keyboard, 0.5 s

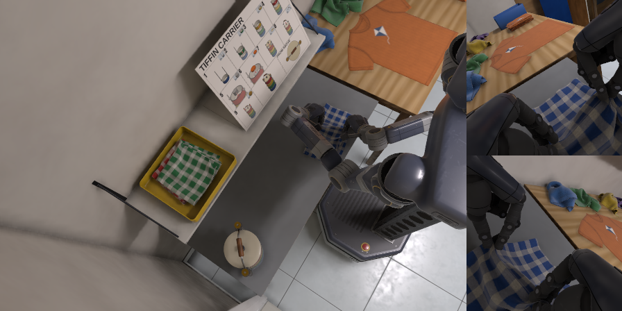R 300 1410 603, -19 98 4, -5 -5 100, 0, tips 15 37 125, 26 47 124, 6 50 125, -10 43 56, -22 42 51. L 190 1410 649, 21 97 -10, -64 6 -77, 0, tips 16 -38 126, 25 -52 126, 9 -52 126, -10 -43 56, -22 -42 51. Base. Camera 1484, -12 93 34, 99 13 0

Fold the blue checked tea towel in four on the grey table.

R> d6 r32 w5 q9 L> d1 r34 s14 q10
